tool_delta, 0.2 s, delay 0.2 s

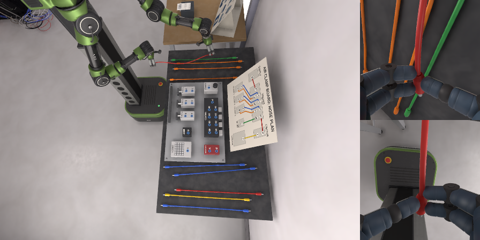R -337 1148 882, -2 100 -7, 15 -7 -99, 4, tips 0 -9 127, 12 12 131, -12 12 132. L 108 1147 923, 26 84 -48, -16 52 84, 4, tips 0 9 128, 12 -12 131, -12 -12 132. Base. Camera 2014, -11 94 33, 99 11 0

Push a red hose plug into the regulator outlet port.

R505558472494532496496t500510494i500490495m500488492 L508429480546510462496t500490494i500510494m500512493 B500500500
